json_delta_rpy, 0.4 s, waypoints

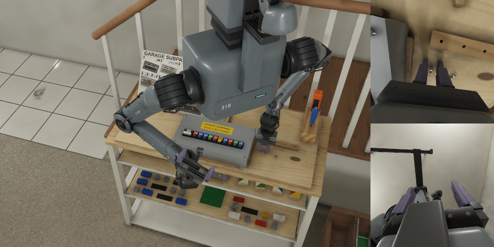R 240 -246 580, 38 0 92, 73 61 -30, 94. L -109 264 24, 0 0 -100, 63 77 0, 24. Base. Camera 1008 -571 1625, -65 24 -72, 38 92 -3

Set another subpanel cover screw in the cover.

{"left": {"position": {"x": 0.0, "y": 0.1, "z": 0.1}, "grip": 0.09}, "base": {"forward": -0.1, "left": 0.0, "turn_left": 0.0}}
